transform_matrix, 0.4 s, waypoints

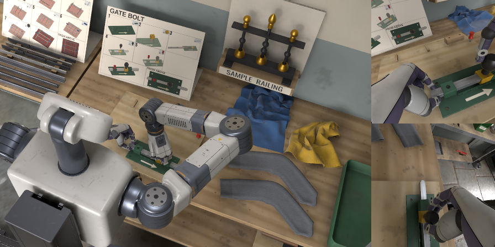R 417 -77 83, 19 24 -95, -59 -75 -31, 25, tips 15 28 124, 24 67 125, 6 68 125, -10 40 62, -21 40 56. L 419 52 35, -2 -47 -88, -100 4 0, 2, tips 15 -35 123, 16 -60 124, 7 -45 62, -10 -43 56, -22 -41 51. Base. Camera -415 -456 1565, 55 19 -82, 41 -91 6
right matrix: 0.785 -0.588 0.194 0.417 -0.619 -0.748 0.239 -0.077 0.005 -0.307 -0.952 0.083; gripper: 0.025; thumb: 0.015 0.028 0.124; index: 0.024 0.067 0.125; middle: 0.006 0.068 0.125; ring: -0.010 0.040 0.062; little: -0.021 0.040 0.056
left matrix: -0.040 -0.999 -0.015 0.419 -0.883 0.042 -0.468 0.052 0.468 -0.005 -0.884 0.035; gripper: 0.002; thumb: 0.015 -0.035 0.123; index: 0.016 -0.060 0.124; middle: 0.007 -0.045 0.062; ring: -0.010 -0.043 0.056; little: -0.022 -0.041 0.051
base: 0.000 0.000 0.000

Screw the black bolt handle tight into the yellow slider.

right matrix: -0.106 -0.944 0.313 0.415 -0.994 0.101 -0.034 -0.078 0.001 -0.315 -0.949 0.083; gripper: 0.010; thumb: 0.017 0.051 0.116; index: 0.022 0.056 0.122; middle: 0.006 0.055 0.120; ring: -0.009 0.040 0.058; little: -0.021 0.040 0.054
left matrix: -0.040 -0.999 -0.017 0.418 -0.883 0.043 -0.467 0.051 0.468 -0.003 -0.884 0.035; gripper: 0.000; thumb: 0.018 -0.070 0.104; index: 0.022 -0.028 0.106; middle: 0.007 -0.045 0.063; little: -0.021 -0.041 0.051
